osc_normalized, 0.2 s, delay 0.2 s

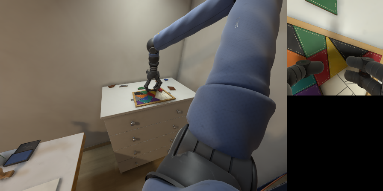R 506 -694 37, 0 -3 -100, -29 -96 2, 40, tips 0 -33 159, 15 30 160, -15 29 160. Base. Head -51 32. Camera 108 -78 433, 54 -66 -53, -78 -63 0

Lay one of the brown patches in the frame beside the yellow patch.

[0.200, 0.065, 0.003, 0.043, -0.009, -0.543, 0.48, 0.000, 0.000, 0.000, 0.000, 0.000, 0.000, 0.000, 0.000, 0.000, 0.000, 0.000, 0.000, 0.000, 0.000]
